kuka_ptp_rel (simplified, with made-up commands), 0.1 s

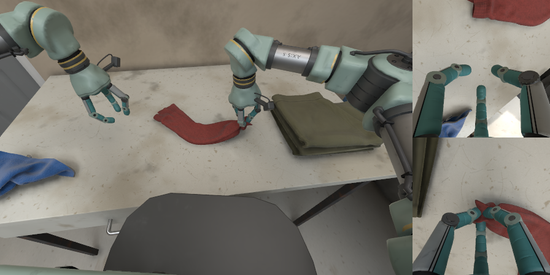R joints 94 19 -92 88 -134 122 106, 536 -105 842, 2 -18 -98, -16 97 -18, 4, tips 0 -8 147, 8 6 146, -11 5 146. L joints 108 58 -102 98 -99 99 -82, 491 298 897, 0 -26 -97, -1 -97 26, 39, tips 0 28 146, 24 -14 147, -24 -14 146. Torso joints 230. Base. Head 3 50. Camera 103 6 1261, 64 3 -77, 5 -100 0

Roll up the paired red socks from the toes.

R: PTP_REL {A1 0.92, A2 -1.53, A3 -1.43, A4 -0.75, A5 -0.36, A6 1.12, A7 -0.18}
R: GRIP(32.5)
